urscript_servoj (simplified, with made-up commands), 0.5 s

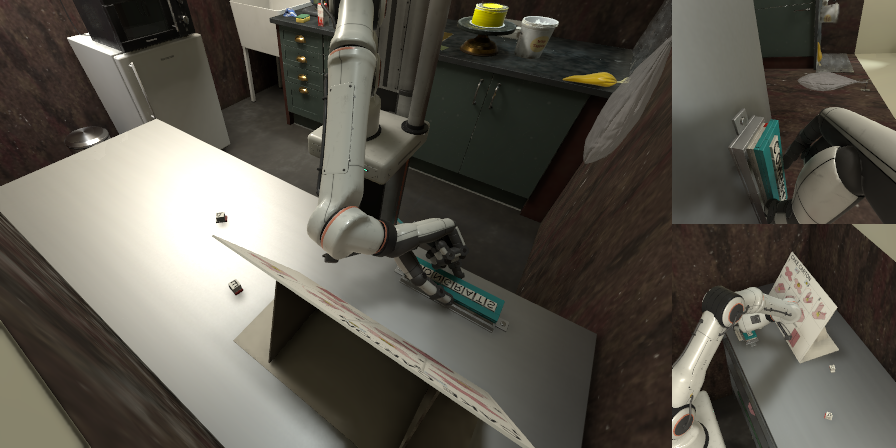R joints -30 43 90 29 97 133, 438 481 41, -3 78 -63, -100 -2 3, 30, tips 19 31 177, 22 100 178, 9 64 89, -15 61 79, -31 59 72. Torso joints 512. Base. Camera 869 496 585, -57 -40 -72, -58 81 1
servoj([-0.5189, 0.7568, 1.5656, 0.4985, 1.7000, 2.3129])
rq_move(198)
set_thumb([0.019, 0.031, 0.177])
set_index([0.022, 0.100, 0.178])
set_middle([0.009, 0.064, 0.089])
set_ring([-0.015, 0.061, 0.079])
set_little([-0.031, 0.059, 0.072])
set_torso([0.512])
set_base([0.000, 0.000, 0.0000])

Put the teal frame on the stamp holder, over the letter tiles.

servoj([-0.5182, 0.7665, 1.5619, 0.5005, 1.6965, 2.3105])
rq_move(195)
set_thumb([0.019, 0.029, 0.177])
set_index([0.022, 0.101, 0.178])
set_middle([0.009, 0.065, 0.089])
set_ring([-0.015, 0.062, 0.079])
set_base([0.000, 0.000, -0.0002])
